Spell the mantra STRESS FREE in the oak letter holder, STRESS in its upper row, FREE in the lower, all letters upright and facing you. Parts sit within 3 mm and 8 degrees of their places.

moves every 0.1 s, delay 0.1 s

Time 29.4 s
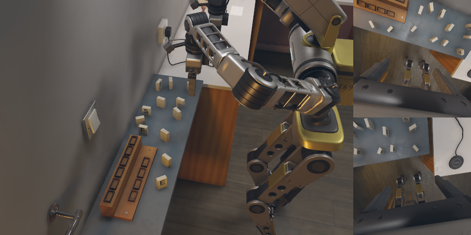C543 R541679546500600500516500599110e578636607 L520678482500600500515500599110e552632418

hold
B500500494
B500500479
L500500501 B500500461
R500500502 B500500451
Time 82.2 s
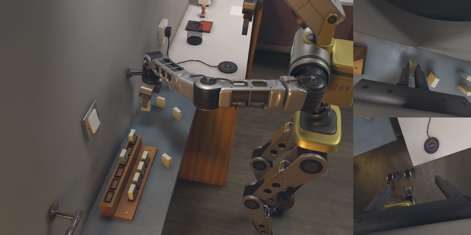C543 R578679579500600500531500595110e624643630 L474724507479598502510500599013e529662449

L501477449500466500500
L501481448500464499500
L501483447500463499500e507488473
L501483447500463500500
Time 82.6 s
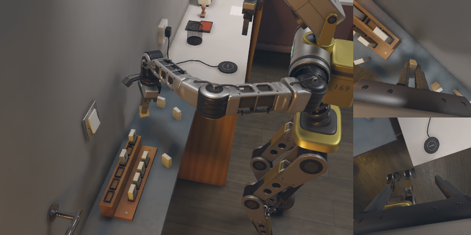C543 R578679579500600500531500595110e624643630 L474715485481598492459500591013e531657435

L500484447499463500500
L498484448500463500500
L494484450500464500500
L490485455500466500500
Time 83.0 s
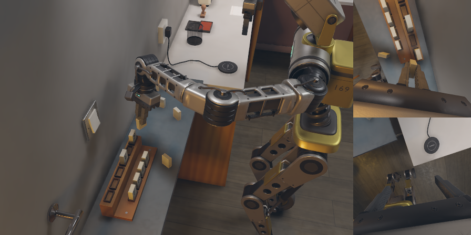C543 R578679579500600500531500595110e624643630 L473708463488598483418499557013e535655425

L483492468500472500500e496497508
L478503482499479500500e491500521
L479521492499485500500e491508523
L485536497499490500500
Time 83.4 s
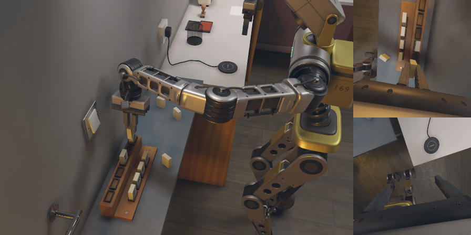C543 R578679579500600500531500595110e624643630 L466709453495598480403500526013e533656431

L492535499500495500500
L497524500
L500511500
hold
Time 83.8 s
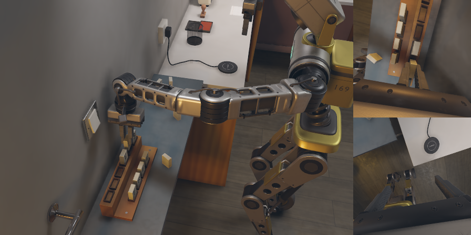C543 R578679579500600500531500595110e624643630 L463720453496598480402500521013e531661434

L500501500
hold
hold
L500503500
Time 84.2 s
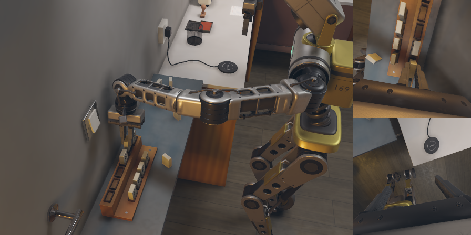C543 R578679579500600500531500595110e624643630 L463720453496598480402500521013e531661434

L500506499
L500506499
hold
L500502500
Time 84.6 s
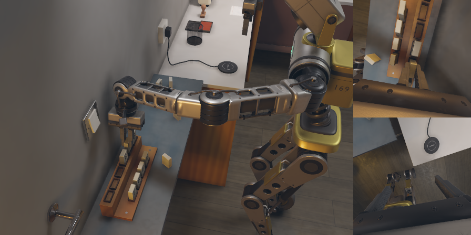C543 R578679579500600500531500595110e624643630 L463722452496598480402501521013e531662434

L500502500
L500503500
L499504500
L499505500
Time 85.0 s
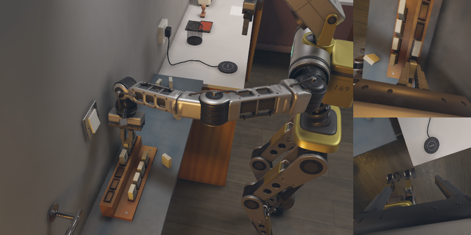C543 R578679579500600500531500595110e624643630 L464723452496598480402500521013e531663434

L499506500
hold
hold
hold
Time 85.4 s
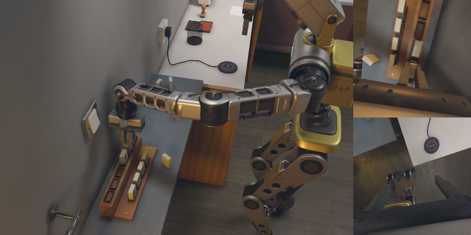C543 R578679579500600500531500595110e624643630 L464725452496598480402501521013e531664434

L500500500500500501510
hold
hold
hold
L500496501
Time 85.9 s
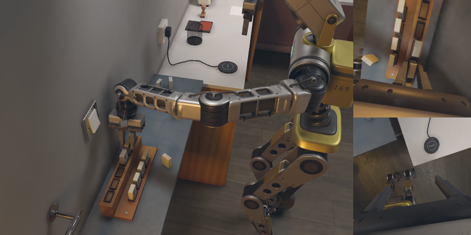C543 R578679579500600500531500595110e624643630 L463725452495598480402500521023e531663434

L500487501
L502475505
L507462512
L515463525500501500524e501480500
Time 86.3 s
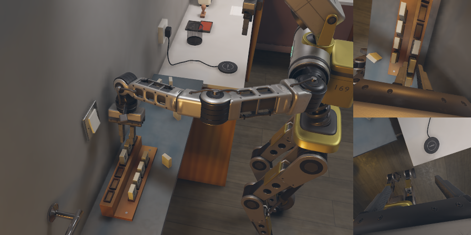C543 R578679579500600500531500595110e624643630 L465715455495598480402500521023e532659433

L523476540500503500500e500485503
L527493551500505499500e499491509
L529505556500505499500
L527510557500506500500
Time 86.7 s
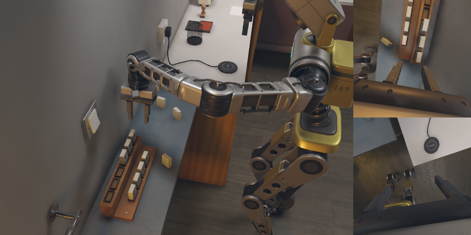C543 R578679579500600500531500595110e624643630 L476709475494598480404500527047e531655437

L524512559500506500500
L520513560500506500500
L516513561500506500500e496503543
L512513562501506500500
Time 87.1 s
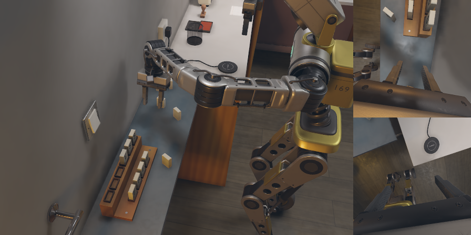C543 R578679579500600500531500595110e624643630 L485715501492598480407500536047e529657452

L509514563501506500500
L507520559500505500500
L505527552500504500500
L503530537
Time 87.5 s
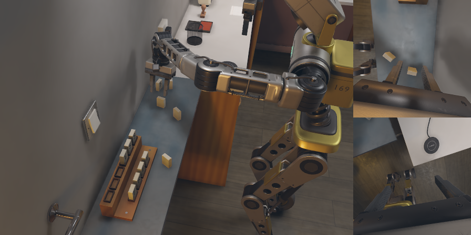C543 R578679579500600500531500595110e624643630 L488723526491598481410500543047e532663476

L501526518
L499517504
L499507500
L500502500500501500500
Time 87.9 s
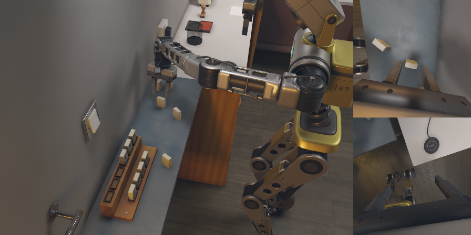C543 R578679579500600500531500595110e624643630 L488731530491598481410500543047e534668482

hold
hold
L500505500
L499510500
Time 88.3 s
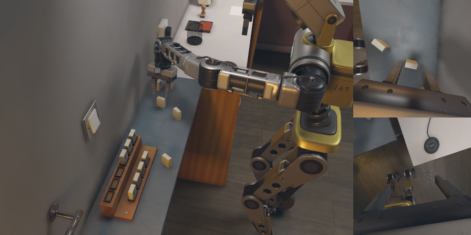C543 R578679579500600500531500595110e624643630 L488732530491598481410500544047e534668482

L499515500
L499516500
L500515499
L500511500
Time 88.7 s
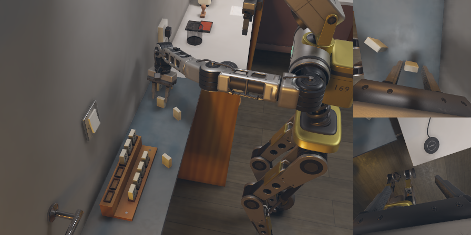C543 R578679579500600500531500595110e624643630 L488738530491598481410500544047e535672483

L500507500
L500504500500500500476
L500501500
hold
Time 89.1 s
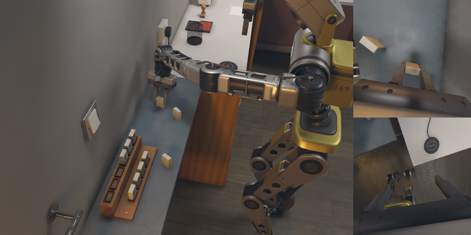C543 R578679579500600500531500595110e624643630 L488740530491598481410500544032e535673484

hold
L500499499
L500494495e496492493
L498488488
L495483473500503500500
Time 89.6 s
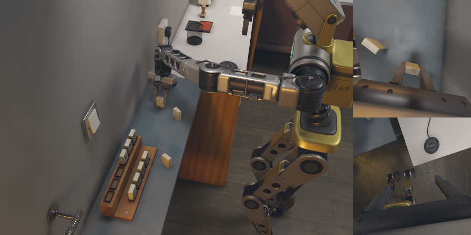C543 R578679579500600500531500595110e624643630 L488738528491598481410500544032e533671480

L493480458500507500500
L491479447500512500500
Re500500500 L491481444500517499500e494483438
L491482444500521499500e500485440
